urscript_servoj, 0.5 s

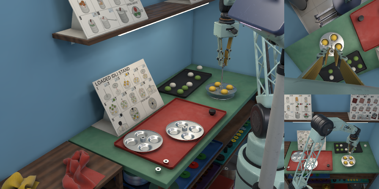R joints 53 24 103 0 54 -15, 455 -565 1037, 0 0 -100, 61 79 0, 22. Torso joints 14. Camera -175 1226 1715, 51 -74 -43, -83 -56 -2
servoj([0.9243, 0.4145, 1.7913, -0.0036, 0.9383, -0.2603])
rq_move(223)
set_torso([0.014])

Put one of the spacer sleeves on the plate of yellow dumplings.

servoj([0.9247, 0.4680, 1.8556, -0.0039, 0.8194, -0.2600])
rq_move(255)
